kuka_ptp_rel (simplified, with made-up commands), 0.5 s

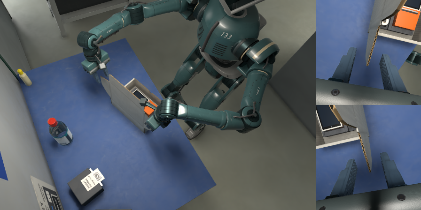R joints 87 16 -63 41 -99 102 -76, 622 -162 218, -5 23 -97, 98 19 0, 40. L joints 91 34 -81 76 -83 88 -36, 563 151 219, 5 -25 -97, -98 -19 0, 40. Torso joints 382. Base. Camera 847 426 1136, -34 -32 -89, -80 60 9

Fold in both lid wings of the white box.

R: PTP_REL {A1 -1.52, A2 0.37, A3 -0.11, A4 1.15, A5 0.03, A6 -1.43, A7 0.42}
R: GRIP(0.2)
L: PTP_REL {A1 -1.24, A2 -0.21, A3 -0.45, A4 0.16, A5 -0.70, A6 -1.34, A7 0.04}
L: GRIP(0.4)
